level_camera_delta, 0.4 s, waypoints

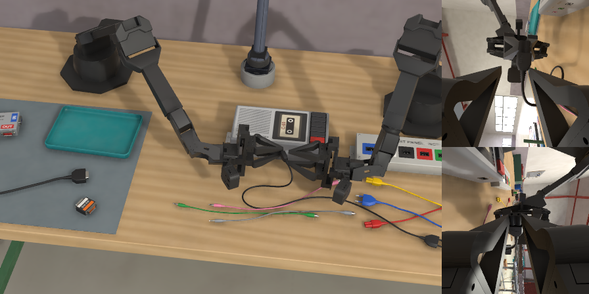R 137 1272 1279, 100 7 2, 7 -100 -2, 15. L 169 1264 1248, -99 -3 12, -2 100 4, 36. Camera 1368, 0 70 71, 100 0 0

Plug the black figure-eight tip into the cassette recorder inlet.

R500500500500500500496 L490506509501502500499
